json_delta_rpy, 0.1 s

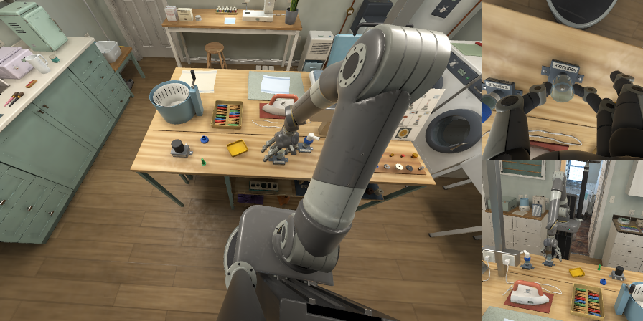R 510 25 79, 1 0 -100, -28 96 -1, 34, tips 0 -30 175, 30 95 176, 0 27 177, -30 95 176. Base. Camera 4 167 820, 49 8 -87, 16 -99 0

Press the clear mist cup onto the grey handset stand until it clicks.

{"arm": {"position": {"x": -0.9, "y": 0.8, "z": -1.5}, "grip": 0.13}}
